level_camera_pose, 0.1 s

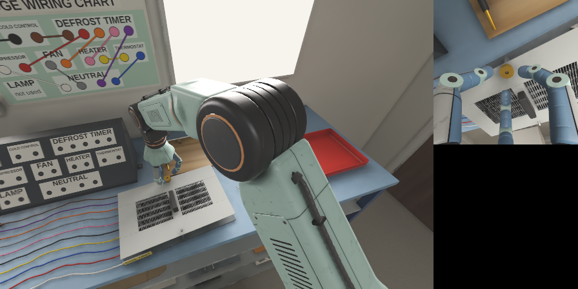R -180 537 417, -1 100 0, 81 1 -59, 43, tips 0 -29 147, 26 15 147, -25 15 146. Base. Camera 633, 0 69 72, 100 0 0
R455634354499600500581501441043t500500500i500500500m500500500 B500500500

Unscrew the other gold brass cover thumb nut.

R455636355499600500581501441037t500505500i496498500m504498500
